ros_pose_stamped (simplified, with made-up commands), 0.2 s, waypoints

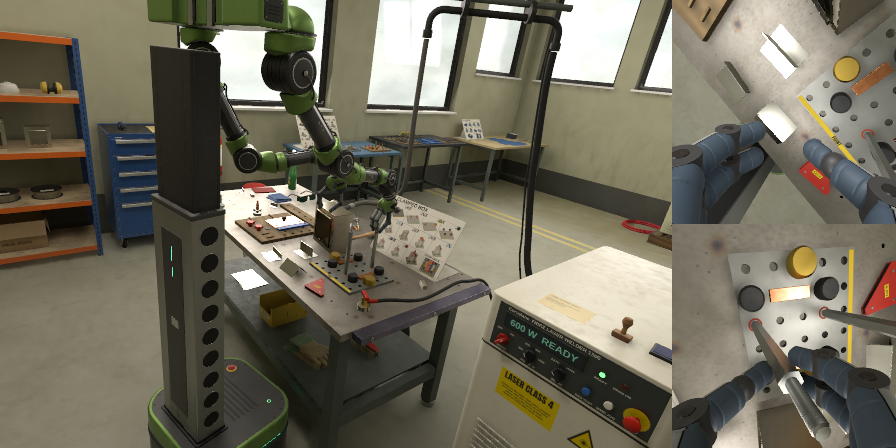R 660 -221 958, -29 7 -96, -93 22 30, 13, tips 0 -18 146, 12 12 147, -12 13 147. L 513 -39 1035, -15 25 -96, 48 -83 -29, 30, tips 0 24 146, 12 -23 147, -12 -23 147. Base. Camera -761 -1147 1617, 72 59 -36, 66 -74 10
right_pose: {position: {x: 0.6603, y: -0.2206, z: 0.9578}, orientation: {x: 0.611, y: -0.777, z: -0.119, w: 0.091}}
right_gripper: {position: 0.0132}
right_thumb: {thumb_x: 0.0000, thumb_y: -0.0178, thumb_z: 0.1458}
right_index: {index_x: 0.0115, index_y: 0.0119, index_z: 0.1473}
right_middle: {middle_x: -0.0115, middle_y: 0.0132, middle_z: 0.1465}
left_pose: {position: {x: 0.5126, y: -0.0390, z: 1.0347}, orientation: {x: -0.955, y: -0.257, z: 0.040, w: 0.143}}
left_gripper: {position: 0.0301}
left_thumb: {thumb_x: 0.0000, thumb_y: 0.0241, thumb_z: 0.1457}
left_index: {index_x: 0.0115, index_y: -0.0230, index_z: 0.1468}
left_middle: {middle_x: -0.0115, middle_y: -0.0233, middle_z: 0.1469}
base: {forward: 0.0000, left: 0.0000, turn_left: 0.000}

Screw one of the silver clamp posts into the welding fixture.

right_pose: {position: {x: 0.6594, y: -0.2216, z: 0.9576}, orientation: {x: 0.505, y: -0.850, z: -0.130, w: 0.075}}
right_gripper: {position: 0.0114}
right_thumb: {thumb_x: 0.0000, thumb_y: -0.0182, thumb_z: 0.1456}
right_index: {index_x: 0.0115, index_y: 0.0122, index_z: 0.1461}
right_middle: {middle_x: -0.0115, middle_y: 0.0090, middle_z: 0.1464}
left_pose: {position: {x: 0.5125, y: -0.0391, z: 1.0347}, orientation: {x: -0.955, y: -0.257, z: 0.040, w: 0.143}}
left_gripper: {position: 0.0302}
left_thumb: {thumb_x: 0.0000, thumb_y: 0.0242, thumb_z: 0.1458}
left_index: {index_x: 0.0115, index_y: -0.0228, index_z: 0.1472}
left_middle: {middle_x: -0.0115, middle_y: -0.0225, middle_z: 0.1462}
base: {forward: 0.0000, left: -0.0001, turn_left: 0.000}
